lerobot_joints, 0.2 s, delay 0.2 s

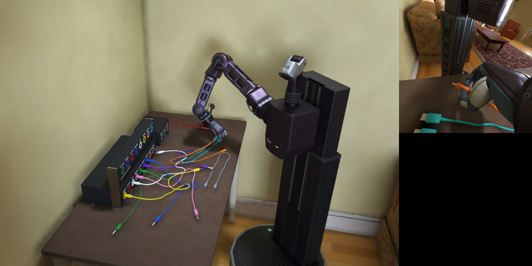R joints -23 126 -35 116 -29 61 61, 169 -363 67, -42 -11 -90, -25 97 0, 2, tips 15 27 91, 16 46 92, 5 37 54, -9 36 48, -18 34 44. Torso joints 577. Base. Camera 1053 1155 1054, -39 -79 -48, -90 44 1
{"j1.pos": -22.6, "j2.pos": 126.2, "j3.pos": -35.3, "j4.pos": 116.2, "j5.pos": -28.7, "j6.pos": 61.3, "j7.pos": 61.3, "grip.pos": 3, "thumb_x.pos": 15.1, "thumb_y.pos": 27.1, "thumb_z.pos": 90.8, "index_x.pos": 15.6, "index_y.pos": 46.4, "index_z.pos": 92.0, "middle_x.pos": 5.1, "middle_y.pos": 37.1, "middle_z.pos": 54.2, "ring_x.pos": -8.9, "ring_y.pos": 35.6, "ring_z.pos": 48.4, "little_x.pos": -17.9, "little_y.pos": 34.4, "little_z.pos": 43.8, "t1.pos": 577.1, "forward.pos": 0.0, "left.pos": 0.0, "turn_left.pos": 0.0}

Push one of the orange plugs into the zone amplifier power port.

{"j1.pos": -22.7, "j2.pos": 126.2, "j3.pos": -35.2, "j4.pos": 116.2, "j5.pos": -28.7, "j6.pos": 61.3, "j7.pos": 61.3, "grip.pos": 0, "thumb_x.pos": 15.7, "thumb_y.pos": 32.0, "thumb_z.pos": 89.0, "index_x.pos": 16.8, "index_y.pos": 41.6, "index_z.pos": 89.6, "middle_x.pos": 5.1, "middle_y.pos": 37.1, "middle_z.pos": 54.1, "ring_x.pos": -8.6, "ring_y.pos": 35.4, "ring_z.pos": 48.1, "little_x.pos": -17.4, "little_y.pos": 34.0, "little_z.pos": 44.1, "t1.pos": 577.1, "forward.pos": -4.0, "left.pos": -2.0, "turn_left.pos": 2.5}
